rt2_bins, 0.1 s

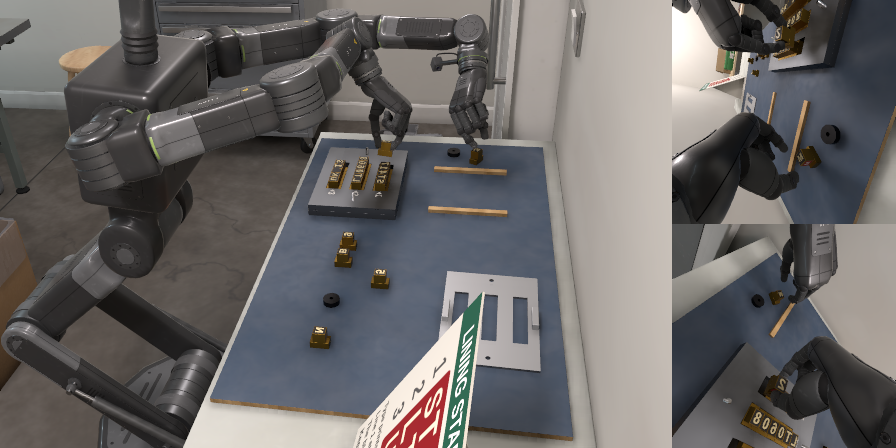R 463 146 964, -13 -24 -96, 99 0 -14, 7, tips 15 31 124, 16 61 126, 7 45 64, -10 42 56, -22 41 51. L 648 223 946, 45 -23 -86, 46 89 0, 17, tips 15 -24 124, 15 -70 126, 7 -43 74, -10 -41 66, -22 -39 59. Base. Camera 639 -1217 1670, -18 82 -55, 98 18 -5

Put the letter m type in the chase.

0 129 128 127 128 128 128 255 128 128 128 128 128 128 128 128 128 128 128 128 128 128 128 126 128 123 128 128 126 209 128 128 128 128 128 128 128 128 128 128 128 128 128 128 128 128 128 128
